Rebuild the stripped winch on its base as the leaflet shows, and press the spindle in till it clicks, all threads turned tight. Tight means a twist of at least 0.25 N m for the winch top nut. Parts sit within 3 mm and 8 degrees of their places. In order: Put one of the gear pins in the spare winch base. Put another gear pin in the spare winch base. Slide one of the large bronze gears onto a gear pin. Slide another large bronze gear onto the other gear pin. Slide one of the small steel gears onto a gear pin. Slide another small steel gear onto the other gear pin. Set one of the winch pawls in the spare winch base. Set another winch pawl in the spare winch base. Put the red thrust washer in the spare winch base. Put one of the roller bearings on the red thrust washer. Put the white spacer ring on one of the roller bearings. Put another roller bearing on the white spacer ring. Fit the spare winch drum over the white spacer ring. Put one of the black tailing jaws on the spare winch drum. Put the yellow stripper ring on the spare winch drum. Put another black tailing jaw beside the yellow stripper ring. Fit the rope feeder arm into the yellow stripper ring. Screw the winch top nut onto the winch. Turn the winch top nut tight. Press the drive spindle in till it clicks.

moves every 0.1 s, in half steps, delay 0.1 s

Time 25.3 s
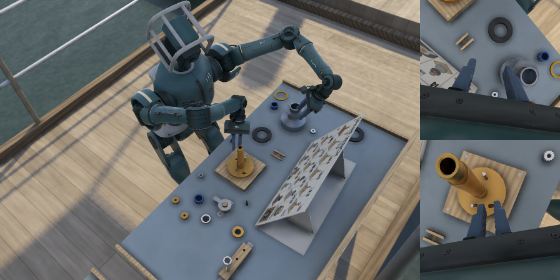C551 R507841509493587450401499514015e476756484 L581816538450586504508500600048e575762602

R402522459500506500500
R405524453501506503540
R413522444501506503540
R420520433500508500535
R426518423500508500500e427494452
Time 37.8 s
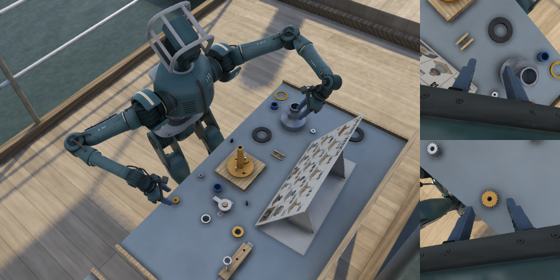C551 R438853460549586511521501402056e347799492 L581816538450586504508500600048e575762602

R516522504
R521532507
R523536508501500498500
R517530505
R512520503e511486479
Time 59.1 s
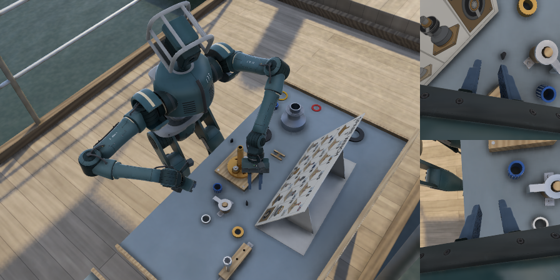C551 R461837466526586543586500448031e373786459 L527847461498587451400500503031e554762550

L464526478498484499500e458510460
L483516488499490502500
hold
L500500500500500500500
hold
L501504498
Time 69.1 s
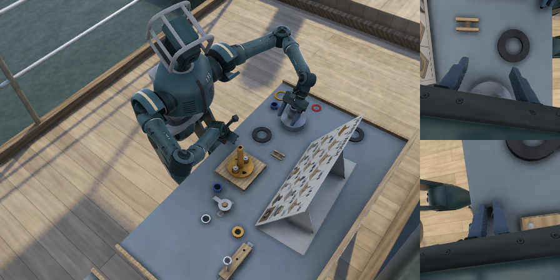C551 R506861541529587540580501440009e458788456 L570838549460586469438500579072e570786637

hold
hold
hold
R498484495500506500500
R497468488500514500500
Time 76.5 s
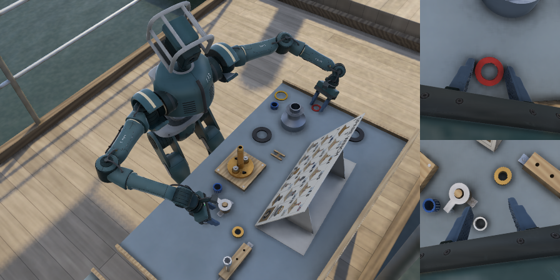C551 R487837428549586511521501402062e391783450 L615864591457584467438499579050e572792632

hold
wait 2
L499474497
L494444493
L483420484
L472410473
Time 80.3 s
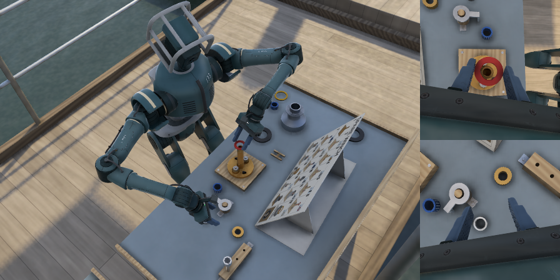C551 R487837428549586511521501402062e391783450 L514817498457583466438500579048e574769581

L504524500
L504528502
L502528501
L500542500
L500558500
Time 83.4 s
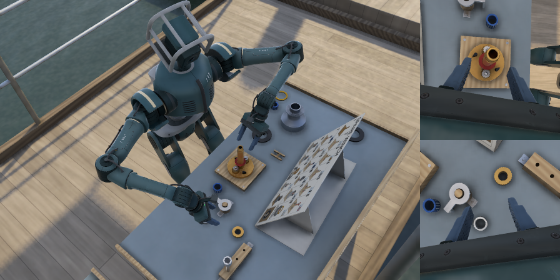C551 R487837428549587511521501402062e391783450 L519823501460584465434500575063e576772588

L421518440501492498500e466476407
L416530436501492498500e458486400
L418536437501494498500e451492401
L418542437500494500500e443498404
L420548438500492500500
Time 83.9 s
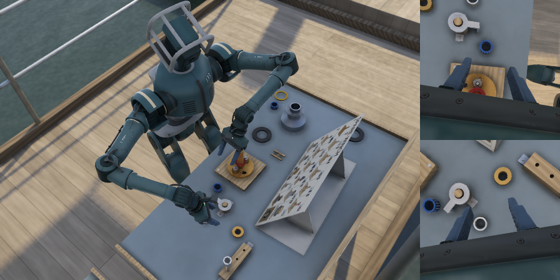C551 R487837428549587511521501402062e391783450 L498829485464586463429500571063e566766563

L424552439501492498500
L429558442501492498500
L435566444500492500500
L443570445500494500500
L457566458500494500500
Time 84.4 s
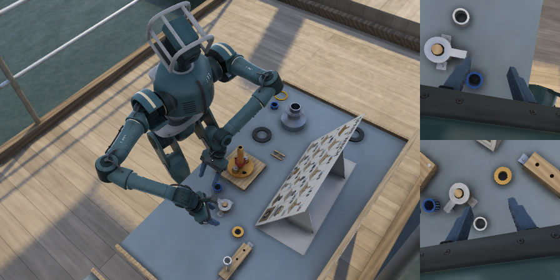C551 R487837428549587511521501402062e391783450 L478844469467586462425500566063e548771540

L471552470
L487530484498498499500
hold
hold
hold
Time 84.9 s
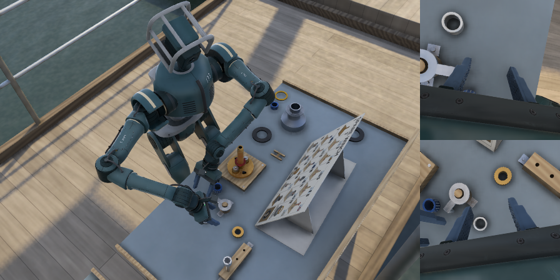C551 R487837428549586511521501402062e391783450 L473853463468587461423500564063e539779533

L515496511500488500500
L527494523500474500500
L535492530501466498500
L534492532501464498500
L536494533500462500500
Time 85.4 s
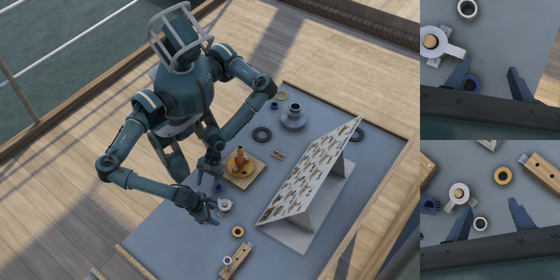C551 R487837428549586511521501402062e391783450 L478852468477587456412501548063e541772535

L538496534502462501500e513474516
L539498532502462501500e513478516
L537500531500464500500
L530510521500468500500
L520516509500474500500
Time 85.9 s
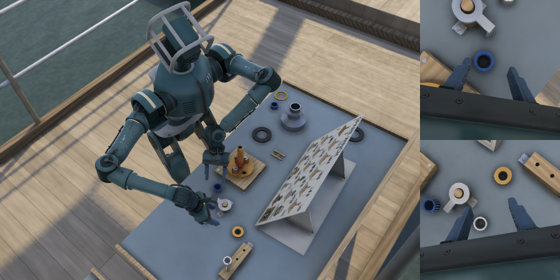C551 R487837428549586511521501402062e391783450 L488851477493586450401501515063e545766540

L510514502
L502504501500496500500
hold
hold
L498522488
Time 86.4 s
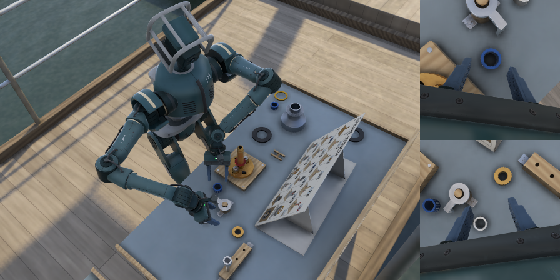C551 R487837428549586511521501402062e391783450 L490853477497586450400500506063e545767540

L496540479
L497544477
L500534480e487522486
L500520489
hold
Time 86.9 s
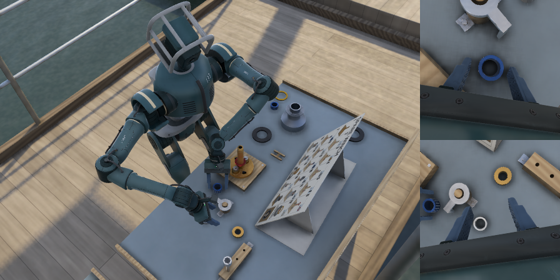C551 R487837428549587511521501402062e391783450 L490862473497586450400500506063e542774536

L500500500
L500498500500500500468
hold
L500500500
hold
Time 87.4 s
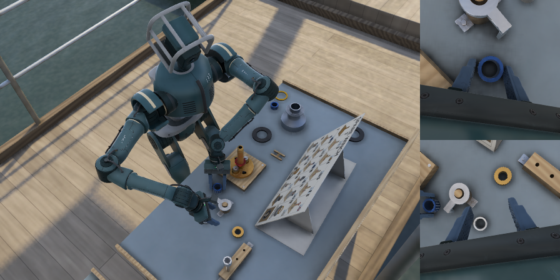C551 R487837428549586511521501402062e391783450 L490862472497586450400500506043e542774536

hold
hold
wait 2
L500480504
L499456513
L497436533
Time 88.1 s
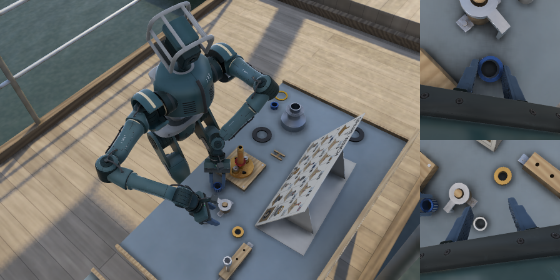C551 R487837428549586511521501402062e391783450 L490859473497586450400500506039e542773536

L496424555e516436533
L496420566e517428542
L498422571
L510422567
L526418557
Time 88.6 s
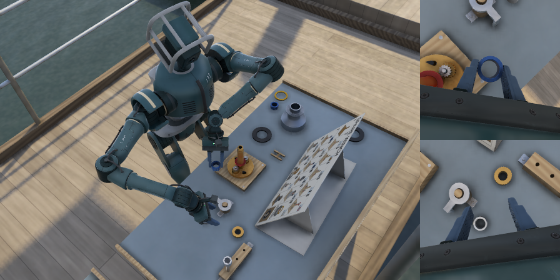C551 R487837428549586511521501402062e391783450 L489838489497586449400500506039e547757546

L543416542502500501500
L560418528e541460592
L573426513
L579434503
L574454499
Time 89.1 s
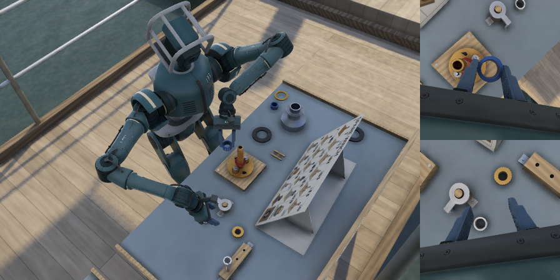C551 R487837428549586511521501402062e391783450 L504817498496586450400500507039e558746568

L562478498
L540506498
L520526500
L506522501
L502508501
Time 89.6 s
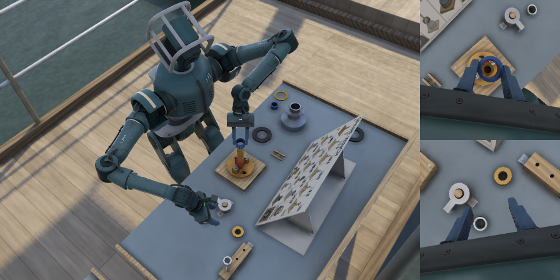C551 R487837428549586511521501402062e391783450 L516816498497587450400500506039e565750579

hold
hold
L500510500
L499522502
L499526502
L501528503e501504494
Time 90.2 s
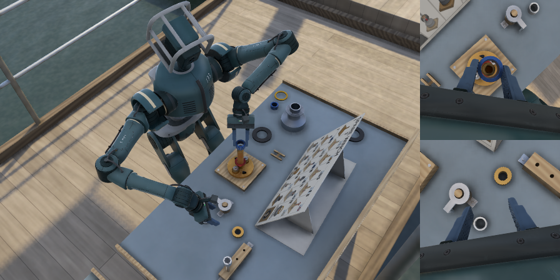C551 R487837428549586511521501402062e391783450 L516819498497587450400500506039e566751578

L502542501
L500556500
L499564502
L500566500
L500564500e504534476
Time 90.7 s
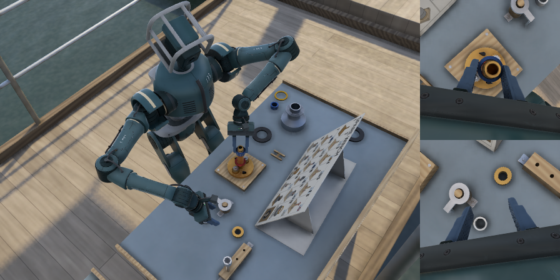C551 R487837428549586511521501402062e391783450 L516832498497587450400500506039e567756574

L500558500e503532477
L500544500e504526484
L500528500
L499512502
hold
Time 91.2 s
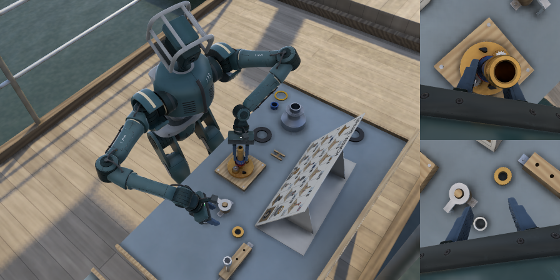C551 R487837428549586511521501402062e391783450 L516845498497587450400500506039e568764568

hold
L500500500
L500500500500500500511
hold
hold
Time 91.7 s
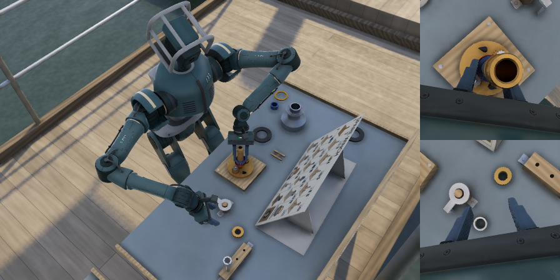C551 R487837428549586511521501402062e391783450 L516846498497587450400500506042e568765568

hold
hold
hold
L501484509
L503466519
L511452531500502500500
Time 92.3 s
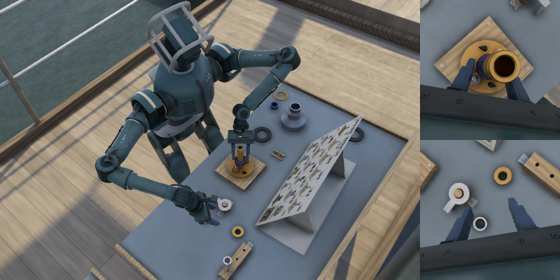C551 R487837428549586511521501402062e391783450 L516843499497587450400500506050e568764569

R497500501 L519450543500502500513
R491504505 L536456552500504500500e514474589
R483510508 L553466559e517486609
R477516512 L565480562500504500500e518506621
R472520514 L572492561500506500500e513524623
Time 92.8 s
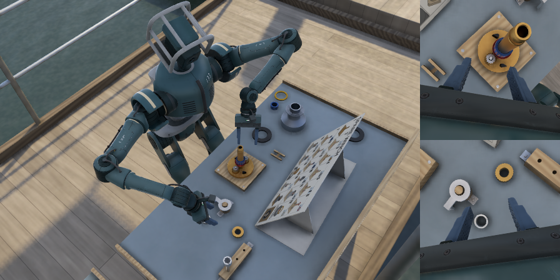C551 R485839429549586511521501402062e389784450 L525832513495586450400500509063e572757590

R467524516 L575500558e507540621
R461528516 L576504556500504500500e502564618
R461532516 L577510554503508499500e494566606
R464534517 L577512554503508497500
R472532514 L576514552503508497500
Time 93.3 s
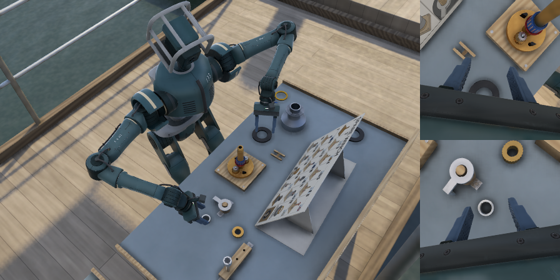C551 R475846433549586511521501402062e380786454 L546833529492587451401500515063e574770623

R479530513 L574516547
R490526509 L558520533501504498500
R495522507 L538520518
R499512502498500499500 L519512506
hold
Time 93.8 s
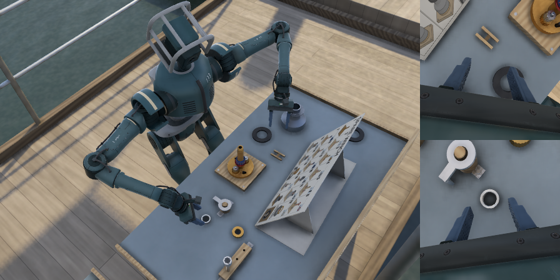C551 R471853436549586511521501402062e377788457 L561838538491587452402501519063e569781639

R500500500500500500500
hold
R502502501
R507512503
R514524504
R519532506
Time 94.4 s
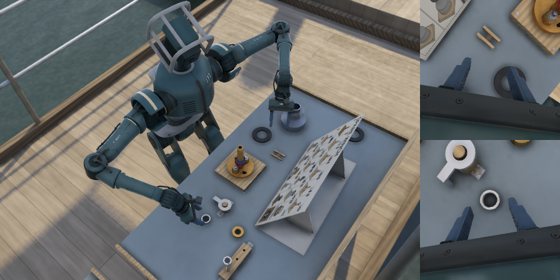C551 R472855437549586511521500402062e377788456 L561838538492587452402501518063e569781639

R521534507
R517528505
R513520501
R506510501
hold
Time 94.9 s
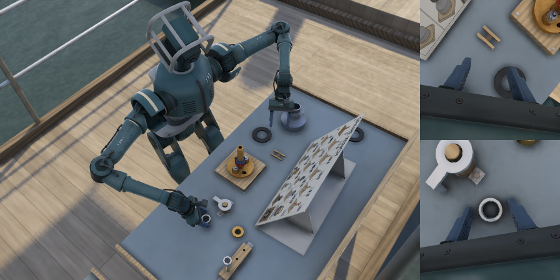C551 R477862438549586511521501402062e382790453 L561838538492587452402501518063e569781639

hold
R500500500500500500468
hold
hold
hold
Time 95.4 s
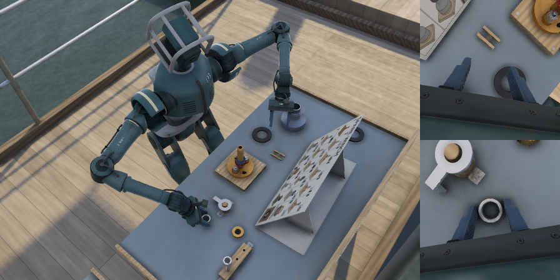C551 R477862438549586511521501402043e383790453 L561838538492587452402501518063e569781639

hold
hold
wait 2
R504482506
R509462515
R522446535
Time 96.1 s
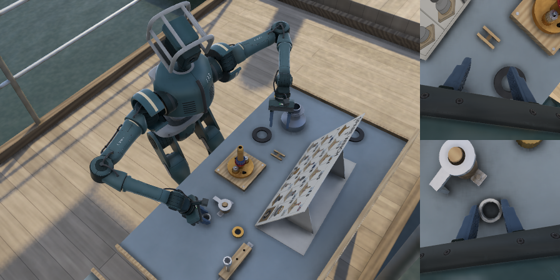C551 R478860439549586511521501402038e382790453 L561838538492587452402501518063e569781639

R535436556e510480498
R543432568e517474492
R545434573e529476488
R548436577503500499500e539478486
R548438577e543472486
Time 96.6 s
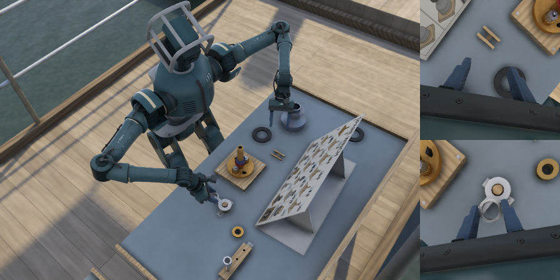C551 R487843455549587511521500402038e386785452 L561838538492587452402501518063e569781638

R548436577
R548438577
R550440578
R551442578
R551444580
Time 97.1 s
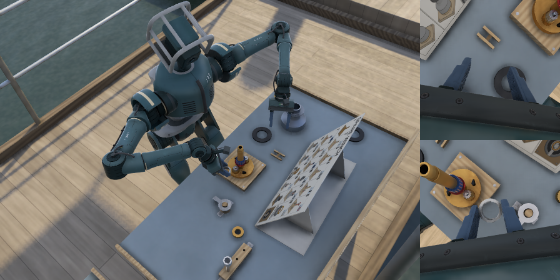C551 R500826476549587511521501402038e400776448 L561838538492587452402501518063e569781638

R550448582e581450504
R550456582e585450510
R547470574e581460515
R534494553
R520514530
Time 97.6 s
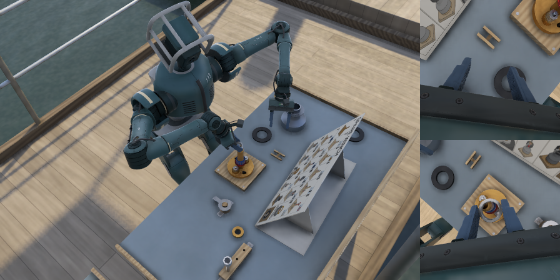C551 R513815497548587510520500402038e423763449 L561838538492587452402501518063e569781638

R506514511
R501506503
R500502500500498500500
R500500500
hold
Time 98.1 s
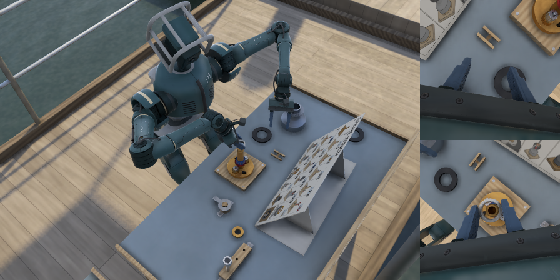C551 R515817499548587511521501402038e428763450 L561838538492587452402501518063e569781639

R498502499
R498512499
R498524499
R498528499
R498532499
R500546500
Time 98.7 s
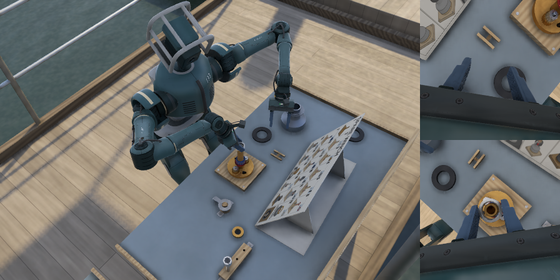C551 R515821499548587511521501402038e428765449 L561838538492587452402501518063e569781639

R500562500e512520497
R500568500e513528495
R498564499e511534494
R498548499e510522498
R498530499e505516498
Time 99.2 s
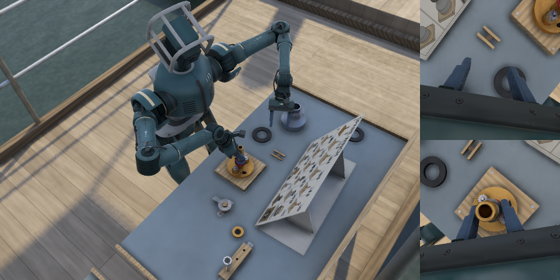C551 R515837499548587511521501402038e431772448 L561838538492587452402501518063e569781639

R498514499e504508500
hold
hold
R498502499499500502510
hold
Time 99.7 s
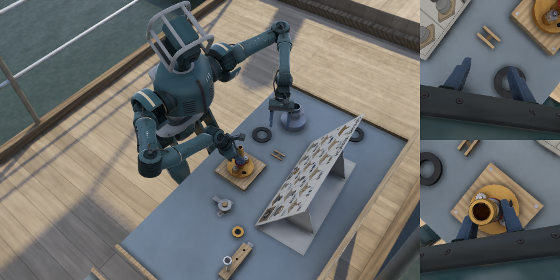C551 R515841499548587511521501402038e432774448 L561838538492587452402501518063e569781638

R500500500500500500500
hold
hold
hold
R488480497 L500494522502502501500
R477462492 L502488546503504499500
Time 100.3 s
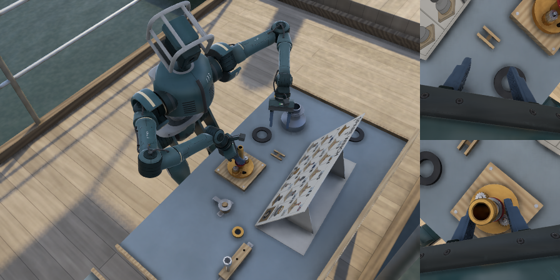C551 R515841499548587511521501402048e432774448 L561838538492587452402501518063e569781638

R467460481500498500500 L509480576
R457470469500494500540 L516474596
R442482447500492500540 L514470604
R428492428500490500540 L512468605499502502500
R423498420500488500540 L511468602
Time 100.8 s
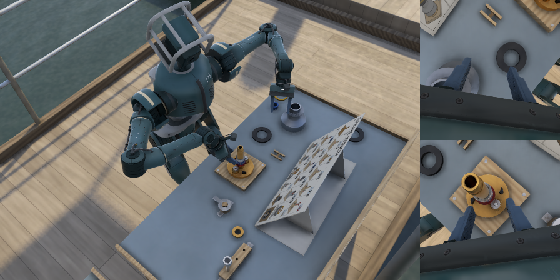C551 R504833492548587513525501403059e414773447 L564832559491588452402501520063e554795657

R425502420500488500540e386526523 L513468603502504501500
R426506419499488502534e394528529 L513470603
R426508419499488502500e410528533 L513470603500502500500
R426512419499488502500 L510478604500502500500e439522522
R433514422500488500500 L509490602500504500500e436496527
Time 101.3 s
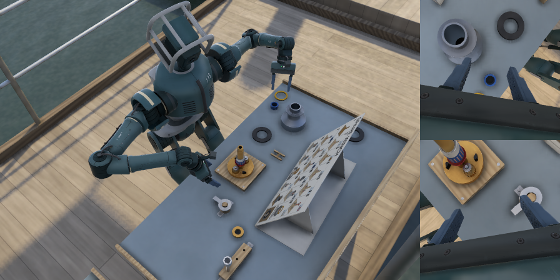C551 R484833471547586519535501406104e383781453 L567824587490587452403501522063e534811667

R450518439500490500500 L507512586e436480527
R469520461497494501500 L504534567502502501500e437476525
R486514481497496501500 L500562537502502501500
L494582508500502500500
L489592485500502500500e473512502
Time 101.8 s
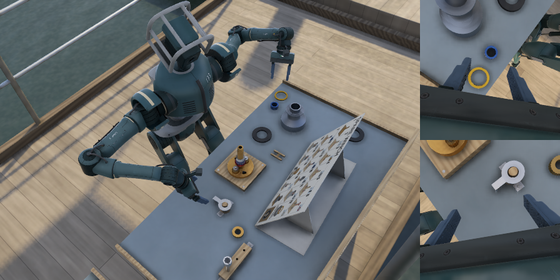C551 R472837457546586522542501409110e373785459 L567830608488587452403500525063e517809674

L487592470500502500500e486516498
L488580467500502500500e497514497
L491560470e503506497
L494532482e503504497
L498510495500500500500
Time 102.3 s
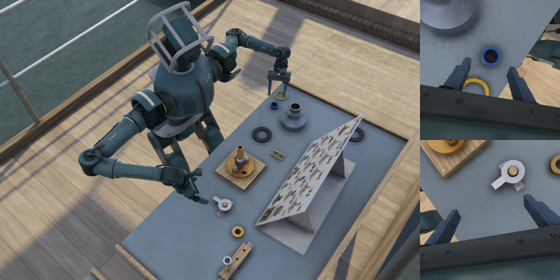C551 R472837457546586522542501409110e374785459 L564852601487587452404500527063e514812673

hold
hold
hold
L498512495
L497526488499500502500
L494534482
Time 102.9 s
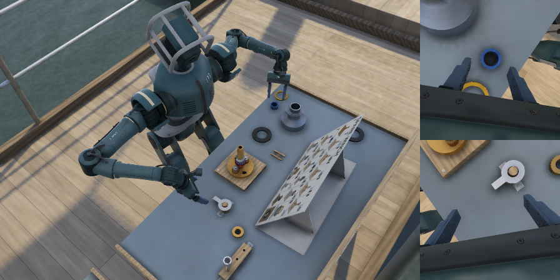C551 R472837457546586522542501409110e374785459 L564854600487587452404500527063e514812673

L495534481
L495528485
L496520490
L498510495
hold
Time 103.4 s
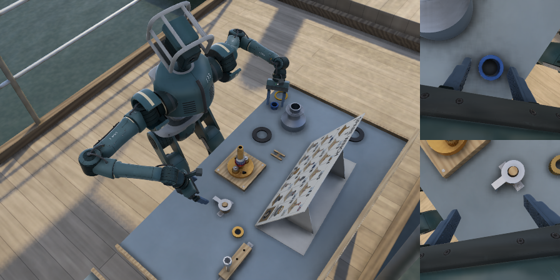C551 R472837457546586522542501409110e374785459 L562862595486587452404499527063e516812673

L500500500
L500500500500500500468
hold
hold
hold
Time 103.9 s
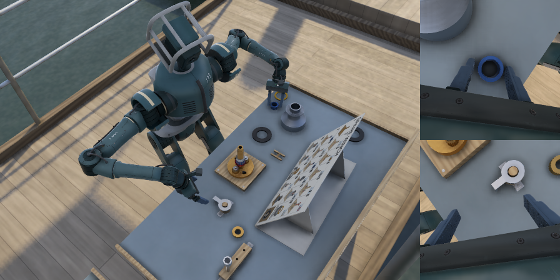C551 R472837457546586522542501409110e374785459 L562863595486587452404499527047e516812673

hold
hold
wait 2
L500484496
L497468486
L490458461
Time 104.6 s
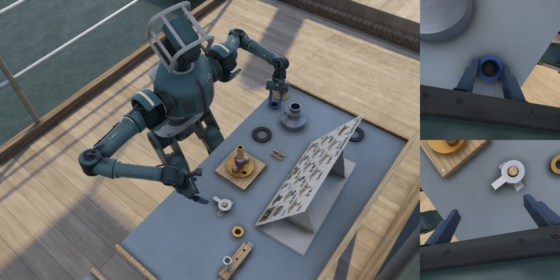C551 R472837457546586522542501409110e374785459 L562862595486587452404499527039e517812673

L482454434
L479454417
L477456410e580484475
L476460409e588478466
L476462407
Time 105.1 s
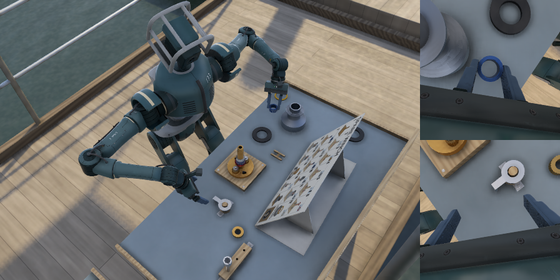C551 R472837457546586522542501409110e374785459 L558850577486587452404499527039e532807669

L473464406
L470462407
L469460411500500500500
L467460414501500498500
L464458417
